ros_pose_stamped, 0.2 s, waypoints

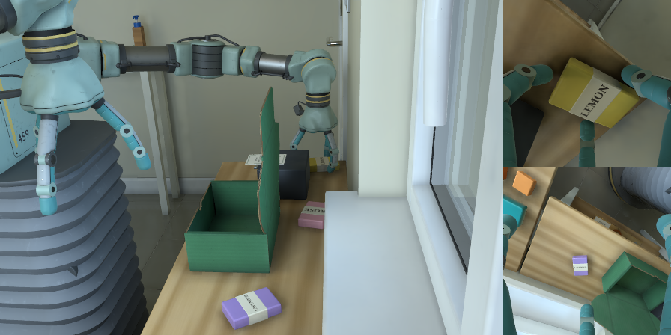R 342 -296 1063, 0 0 -100, 0 100 0, 142, tips 0 -82 147, 71 41 147, -71 41 147. L 629 359 799, 0 0 -100, 40 92 0, 78, tips 0 47 146, 41 -24 146, -41 -24 146. Base. Camera 664 -863 1319, -16 90 -40, 99 14 -7
right_pose: {position: {x: 0.3423, y: -0.2955, z: 1.0626}, orientation: {x: 0.000, y: -1.000, z: -0.001, w: 0.001}}
right_gripper: {position: 0.1421}
right_thumb: {thumb_x: 0.0000, thumb_y: -0.0818, thumb_z: 0.1467}
right_index: {index_x: 0.0707, index_y: 0.0408, index_z: 0.1467}
right_middle: {middle_x: -0.0707, middle_y: 0.0408, middle_z: 0.1467}
left_pose: {position: {x: 0.6286, y: 0.3589, z: 0.7987}, orientation: {x: 0.205, y: 0.979, z: -0.002, w: 0.001}}
left_gripper: {position: 0.0784}
left_thumb: {thumb_x: 0.0000, thumb_y: 0.0471, thumb_z: 0.1465}
left_index: {index_x: 0.0409, index_y: -0.0237, index_z: 0.1464}
left_middle: {middle_x: -0.0410, middle_y: -0.0236, middle_z: 0.1462}
base: {forward: 0.0000, left: 0.0000, turn_left: 0.000}

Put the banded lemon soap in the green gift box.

left_pose: {position: {x: 0.6271, y: 0.3586, z: 0.8002}, orientation: {x: 0.205, y: 0.979, z: -0.002, w: 0.000}}
left_gripper: {position: 0.0787}
left_thumb: {thumb_x: 0.0000, thumb_y: 0.0474, thumb_z: 0.1465}
left_index: {index_x: 0.0412, index_y: -0.0240, index_z: 0.1465}
left_middle: {middle_x: -0.0413, middle_y: -0.0239, middle_z: 0.1463}
base: {forward: 0.0000, left: -0.0001, turn_left: 0.000}
